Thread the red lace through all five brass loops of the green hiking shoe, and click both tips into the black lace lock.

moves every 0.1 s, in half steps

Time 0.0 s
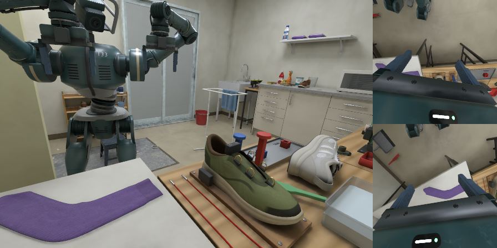C519 R409508394499600500596501528110e335466396 L470506445500600501596500528110e497457514

hold
hold
L504500500499498502500
L511500501496494503500
L520500501495492504500
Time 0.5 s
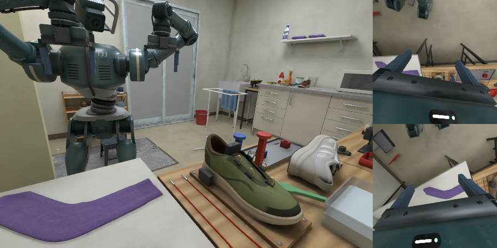C519 R409508394499600500596501528110e335466396 L471506445499600499595501530110e498459515

L526502502495490506500e509524521
L530504502493486510500e511530526
L535508502492484511500e516542526
L538512502491484513500e519552524
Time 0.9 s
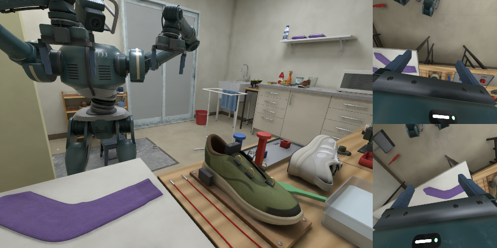C519 R409508394499600500596501528110e335466396 L477507445492600494592509539110e501466520

L538518500490484515500e521560520
L538522497492484516500
L535530493493484517500
L528536485494488520500e525578500
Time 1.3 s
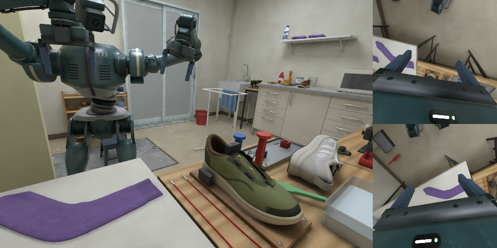C519 R409508394499600500596501528110e335466396 L486512444480597485583525549110e506480523

L521540477494492520500e524578483
L511544470497494519500e524576472
L502546462499498515500e524572458
L490544454502502514500e521572443
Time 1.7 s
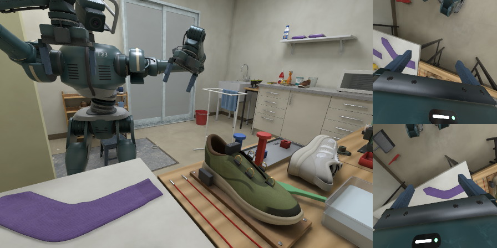C519 R409508394499600500596501528110e335466396 L487522437467593483578537551110e511496517

Re502498501 L480542447503506511500e517560432
L472538441503510506500e514546426
L465530437504514500500e510532412
L459526436506514497500e504522410
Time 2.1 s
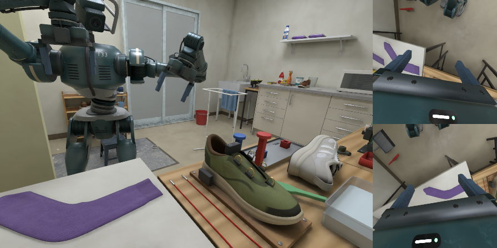C519 R409508394499600500596501528110e335466396 L481529424463592489581538545110e514507501

L457520439505514491500e499508411
L457514444505514487500e495494419
L460508447506514485500e491482418
L464504452505514482500e489474426
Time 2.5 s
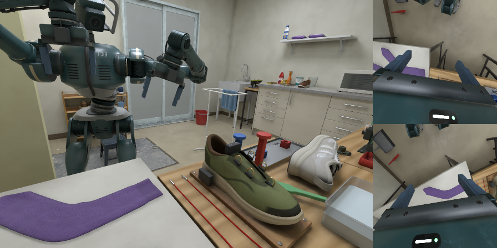C519 R409508394499600500596501528110e335465396 L472532412472596497588527538110e512506482

L469500457502512479500e485470429
Re501502498 L473496461503510477500e482468439
L479494467503508477500e482464448
L485494472502508479500e482464457
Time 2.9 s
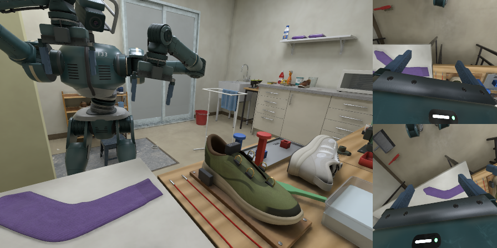C519 R409508394499600500596501528110e335466396 L467531405489599500594511531110e509499469

L489494478500506482500e486470470
L493492483498504486500e489476478
L495494488499502488500e490482481
L497496492500502491500e494488490
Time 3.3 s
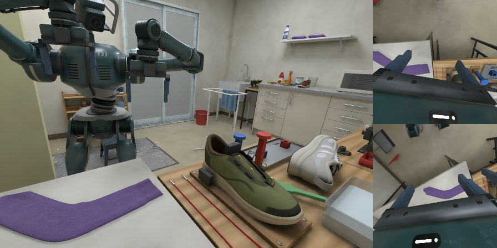C519 R409508394499600500596501528110e335466396 L465530401498600500596502529110e506494463

hold
L498498499
hold
hold
hold
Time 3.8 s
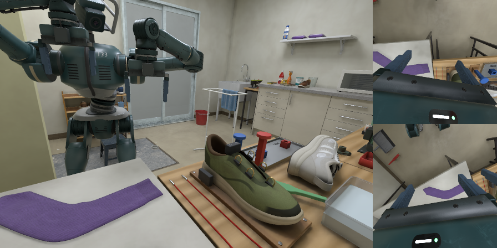C519 R409508394499600500596501528110e335466396 L465529401500600500596500528110e505493462

B501501501
B502504502
B505508505
B508512508
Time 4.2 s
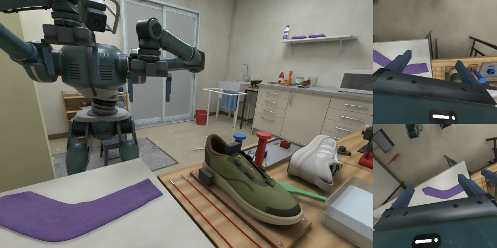C519 R413508394499600500596501529110e338466395 L468529401500600500596500529110e507493462

L503502499 B510517510
B512521513
B515524515
B517527517
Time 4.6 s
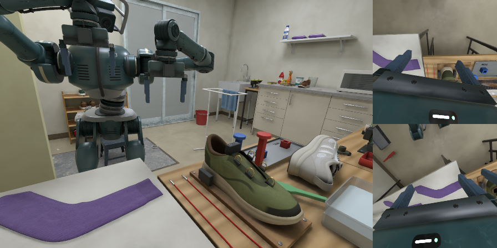C519 R427508393499600500594501533110e351466391 L482529402500600500594500533110e518493465

B519531519
B520533521
B521535522
B522537522
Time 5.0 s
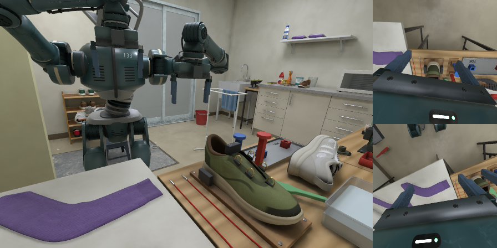C519 R450508392499600500592501539110e373466386 L504529405500600500592500539110e535493469

B523538523
B523539524
B523539525
B523539524
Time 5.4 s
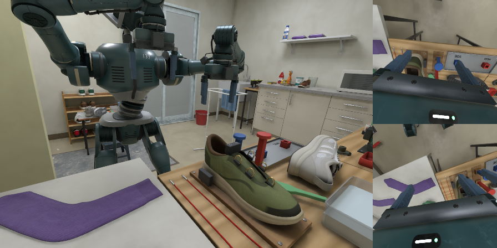C519 R476508393499600500589501545110e400466381 L530529410500600500589500546110e555493476

B523538523
B522536522
B521535522
B519533521
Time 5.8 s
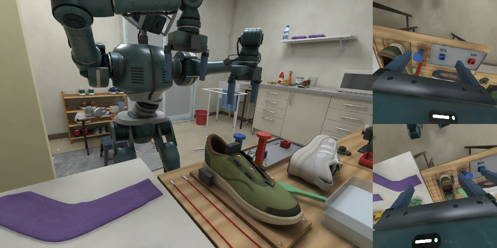C519 R500508395499600500586501551110e425466379 L552529416500600500586500551110e574493484

B518530519
B517527517
B515524515
B512520512
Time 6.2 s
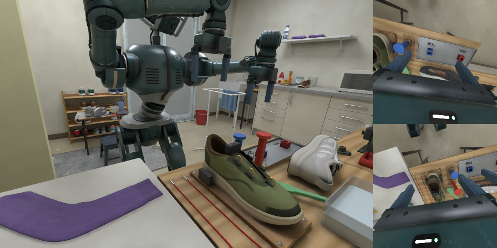C519 R518508398499600500583501555110e445466378 L569529421500600500583500556110e588493491

B510516510
B507512508
B505508505
hold
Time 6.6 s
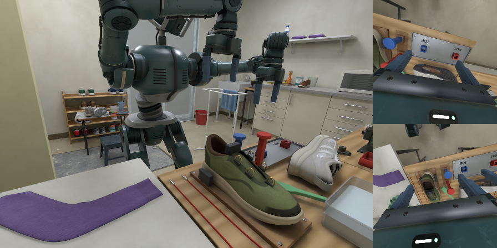C519 R525508400499600499582501557110e454466378 L576529424500600500582500557110e594493494

B507503500
B520506500
B535511500
B546514500
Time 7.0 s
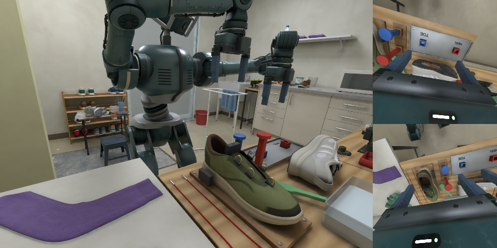C519 R530508395500600499582501557110e460466373 L581529419500600500582500557110e600493489

B550515500
B546514501
B536512501
B521507500
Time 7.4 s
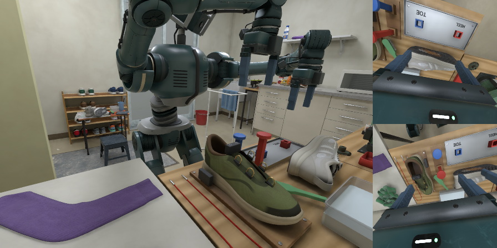C519 R549508381499600500582501557110e476466361 L599530405500600500582500557110e616493477

hold
hold
hold
hold
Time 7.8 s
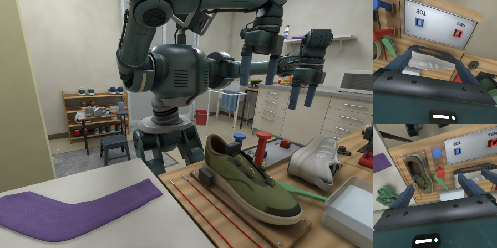C519 R548508381499600499582501557110e478466360 L599529405500600500582500557110e618493476

hold
hold
hold
R500500500500542500460 L500500500500456500460
R500500500500586500460 L500500500500412500460
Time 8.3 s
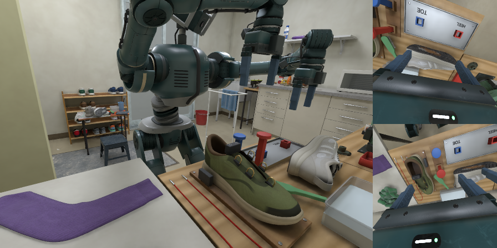C519 R548508381499600500588501547108e477465360 L599529405500600500574500567109e618493476

R500500500500602500460e494476512 L500500500500394500460
R500500500500604500460 L500500500502392501460
R500500500500604500460 L500500500502392501460
R500500500500604500460e494474515 L500500500500394500460e498490504
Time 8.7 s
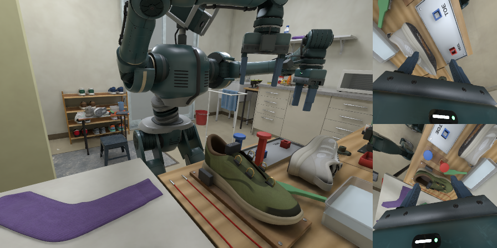C519 R548508381499600499596501473072e476461362 L599529405500600501505499600073e618492476

R500500500500604500460 L500500500500392500460
R502498501500604500465 L500500500500392500460
R502500501500604500500e494472520 L500500500500392500461
R498502499500598500500 L500500500500392500500
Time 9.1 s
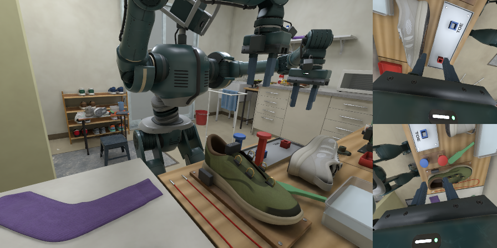C519 R548508381499600500550500414036e475455366 L599529405500600500433500574037e617491477

R490506497501566498500 L500500500500392500500
R481516493504532497500 L498500499502394501500
R465530484505522498500 L499500497502392501500e498486504
R452540480508528497500 L500500500500392500500
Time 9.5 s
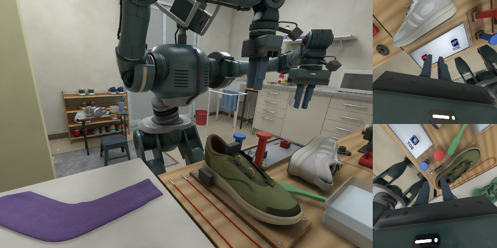C519 R545511380500600501519501402028e470454365 L599529405500600501401500514016e617489477

R442548477509532496500 L500498500500392500500
R440550473511534497500e429514472 L500500500500392500500
R438552472511536497500 L500500500500392500500
R438552472511536497500 L500500500500392500500
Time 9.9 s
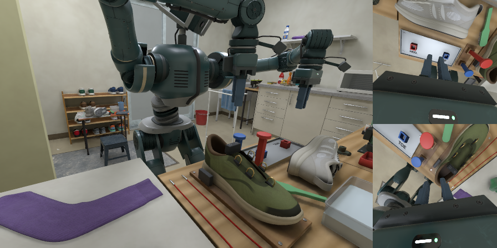C519 R532523374505600509492509401028e455457359 L599529405500600500428500431016e617488477

R439552475511534497500 L500500500502394501500
R440552473511534497500 L499500497501400503500e498490499
R438552472511536497500 L489500490501432503500
R438552472509536496500 L476498481502466505500
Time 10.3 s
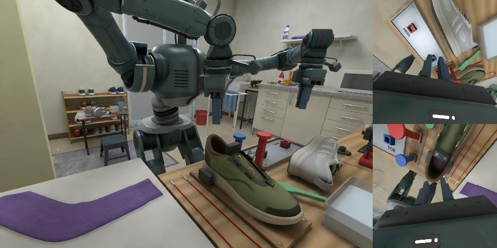C519 R520532369510598514470517406028e439463355 L599529405499600500483500401016e617486477

R438552472508536497500e424546490 L459498463503478511500
R441550471510534498500e423556492 L445498446506476514500
R439552470511534497500e419568496 L432498435507472517500
R441552471511536497500e416576501 L427496433506468519500
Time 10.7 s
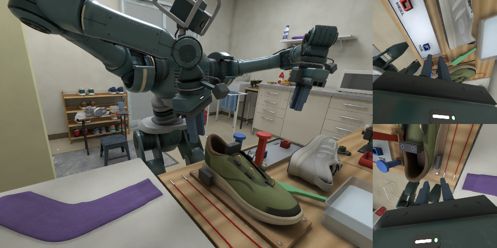C519 R507543363517597518447524419028e422475353 L589529396491600503502503400016e614485464

R447554477508534497500e429574506 L427496433506468519500
R457556482508530497500e441566510 L428496431506468519500
R478558491508524497500e470548505 L430498432506468519500
R497560501505520498500 L428496431504468518500
